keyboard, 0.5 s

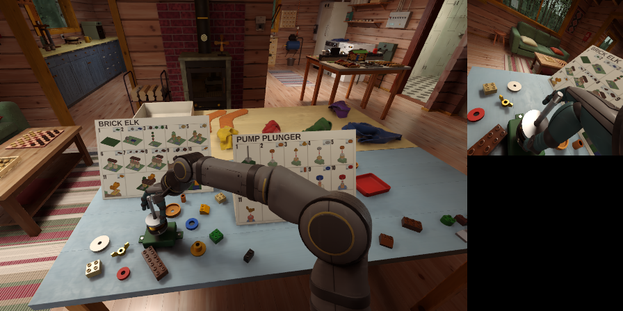R -226 461 389, -20 95 -24, -78 -1 63, 65, tips 13 1 105, 20 78 105, 5 78 105. Base. Head -5 34. Camera 1356, 0 56 83, 100 0 0

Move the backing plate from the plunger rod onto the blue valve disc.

> a1 f6 s1 x1
